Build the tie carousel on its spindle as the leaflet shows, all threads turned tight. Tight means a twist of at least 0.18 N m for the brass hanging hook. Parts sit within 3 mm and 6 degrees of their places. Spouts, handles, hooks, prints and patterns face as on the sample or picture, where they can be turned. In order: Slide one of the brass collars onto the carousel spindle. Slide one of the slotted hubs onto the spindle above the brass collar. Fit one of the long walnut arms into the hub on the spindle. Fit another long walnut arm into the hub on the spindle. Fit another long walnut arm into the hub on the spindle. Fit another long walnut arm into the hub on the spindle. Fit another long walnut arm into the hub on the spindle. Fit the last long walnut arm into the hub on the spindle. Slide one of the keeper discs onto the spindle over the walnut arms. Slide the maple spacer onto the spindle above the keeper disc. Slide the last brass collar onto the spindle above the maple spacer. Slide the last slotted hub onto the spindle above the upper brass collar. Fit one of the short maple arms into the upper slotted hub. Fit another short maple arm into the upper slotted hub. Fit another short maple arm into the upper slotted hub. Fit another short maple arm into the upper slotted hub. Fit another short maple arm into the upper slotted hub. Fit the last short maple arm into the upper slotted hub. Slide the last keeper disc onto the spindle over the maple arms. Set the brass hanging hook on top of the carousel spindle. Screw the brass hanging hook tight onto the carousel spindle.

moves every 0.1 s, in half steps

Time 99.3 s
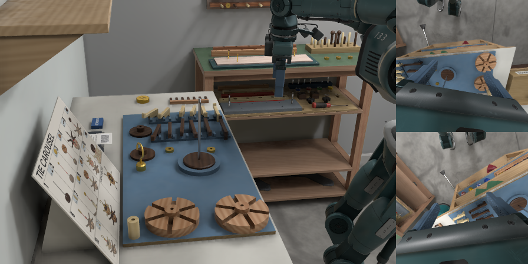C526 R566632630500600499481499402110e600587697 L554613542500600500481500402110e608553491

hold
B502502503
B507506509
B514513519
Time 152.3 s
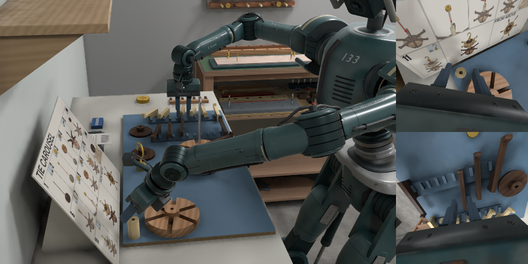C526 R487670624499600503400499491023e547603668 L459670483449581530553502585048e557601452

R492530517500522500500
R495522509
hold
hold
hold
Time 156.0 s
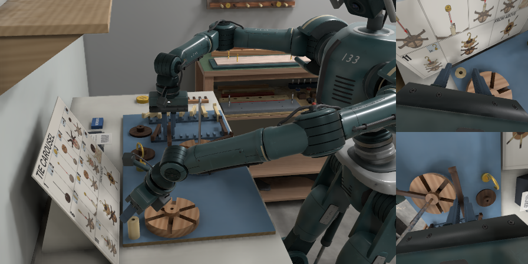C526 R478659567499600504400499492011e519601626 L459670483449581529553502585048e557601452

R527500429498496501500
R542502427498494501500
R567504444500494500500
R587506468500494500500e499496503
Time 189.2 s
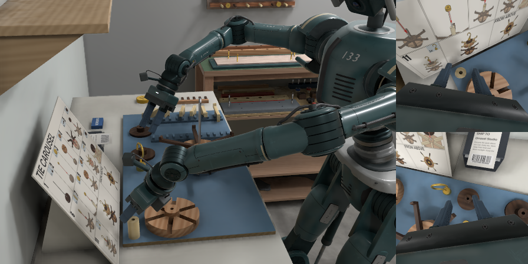C526 R459663583456582464440504580048e535604656 L459670483449581530553502585048e556600452

R489518496492464508500
R489518496493464510500
R490520498493462510500
R491520495492462508500
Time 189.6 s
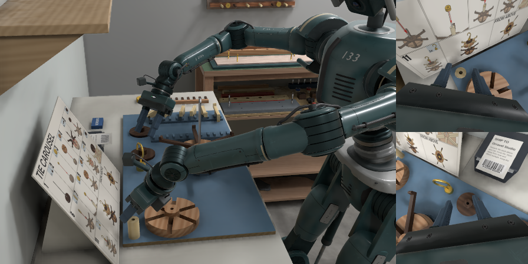C526 R457667582463577449421503561048e535608656 L459670483449581530553502585048e556600452

R491524495492464508500
R493528494493466510500
R495534498492470508500
R497534497494478507500
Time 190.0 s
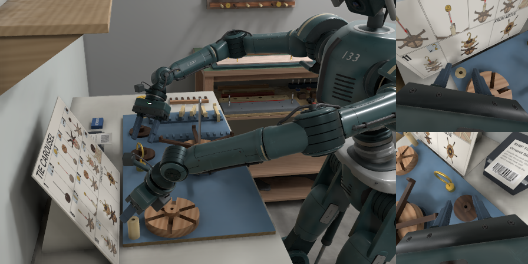C526 R455673581473572437409501540048e534616652 L459670483449581529553502585048e556600452

R497524499
hold
R501498502500500500500
hold
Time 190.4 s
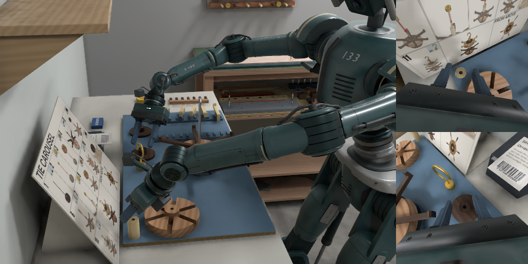C526 R455676581475571435407500536048e534618651 L459670483449581530553502585048e556600452

R500500500
hold
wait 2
R499512503502500499500
R497526503
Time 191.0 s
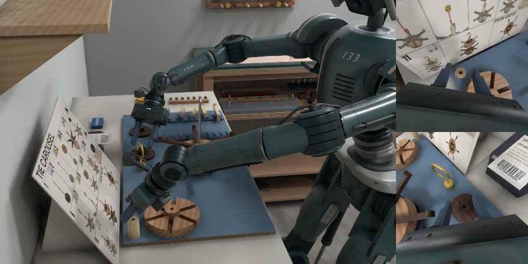C526 R455677581475572435407500536048e533619651 L459670483449581530553502585048e556600452

R498532501
R500528500
R500516500
R500506500
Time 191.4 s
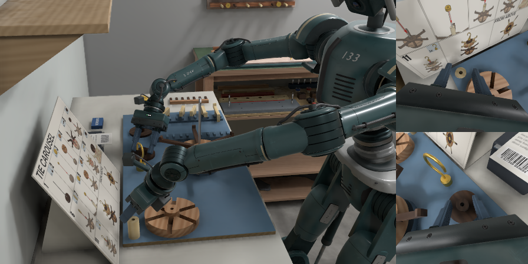C526 R455682581475572435407500536048e533621649 L459670483449581530553502585048e556600452

hold
R500500500500500500460
R500500500500500500460
R500500500500500500460
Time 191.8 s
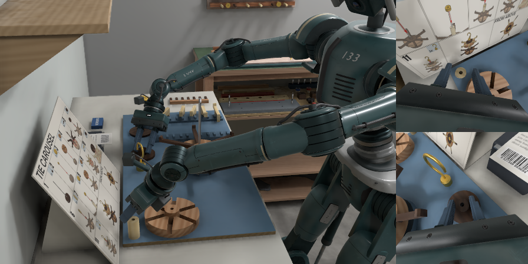C526 R455682581475572435407500536029e533621649 L459670483449581530553502585048e556600452

R500500500500500500466
hold
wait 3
R500480500
R500458500
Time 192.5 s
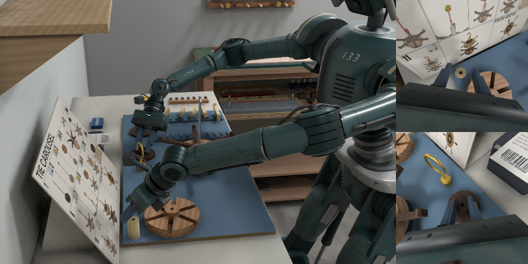C526 R455681581475572435407500536027e533621649 L459670483449581530553502585048e556600452

R502432504500496500500
R503414507500490500500
R505404517500482500500
R512404521500474500500e500458511
